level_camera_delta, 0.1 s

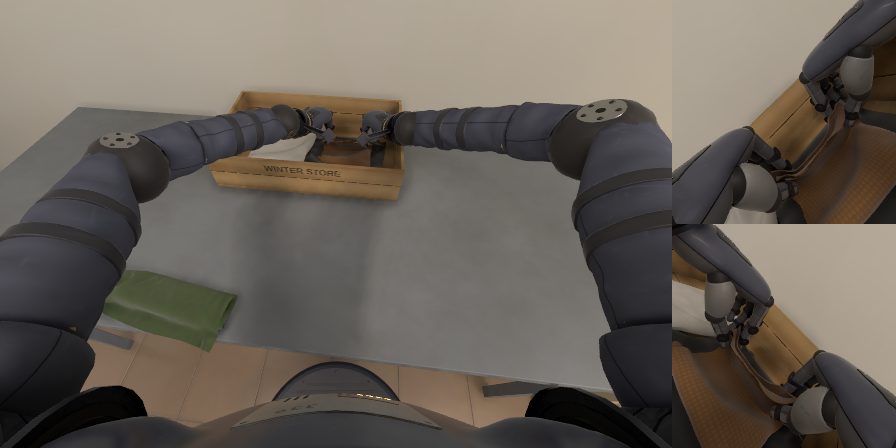R 88 494 641, -13 94 32, -34 -35 88, 0, tips 15 38 126, 20 54 127, 4 53 127, -13 47 122, -27 49 109. L -26 492 653, 16 94 31, -44 35 -83, 0, tips 16 -38 125, 22 -53 126, 3 -52 126, -12 -47 121, -28 -49 109. Base. Head 0 55. Camera 550, 0 82 57, 100 0 0

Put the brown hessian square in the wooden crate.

R502507508502500500499t502526489i500484494m500491495r500501500l499500500 L500508508502499499499t501476490i498515494m501507496l501500500 B500500500 E500500
